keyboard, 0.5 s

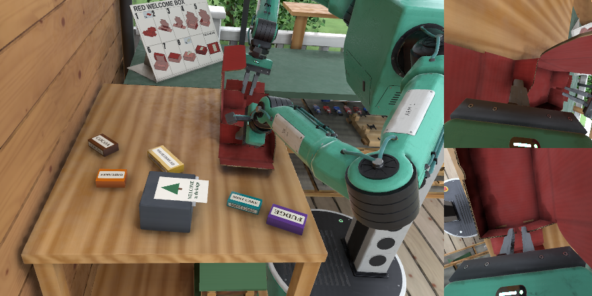R 135 532 1178, -17 96 -21, -99 -16 4, 16. L 100 557 913, -31 73 61, 4 -63 78, 0. Base. Camera 605, 5 55 83, 100 -8 0

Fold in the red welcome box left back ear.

L> a22 r1 w56 k2 q4 j5
